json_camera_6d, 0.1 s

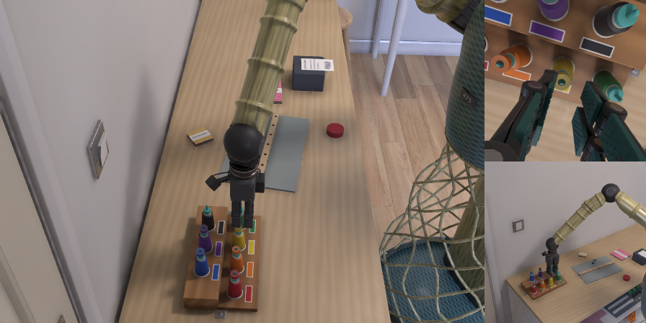R 1 130 1290, -1 75 67, 5 -66 75, 28. Base. Camera 1080, 0 -75 -67
{"arm": {"position": [0.001, 0.130, 1.290], "rotation": [-0.999, -0.043, 0.033, 0.053, -0.664, 0.746], "gripper": 0.028}, "base": [0.000, 0.000, 0.000]}

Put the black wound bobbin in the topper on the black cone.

{"arm": {"position": [0.002, 0.089, 1.315], "rotation": [-1.000, -0.022, 0.010, 0.022, -0.665, 0.746], "gripper": 0.028}, "base": [0.000, 0.000, 0.000]}
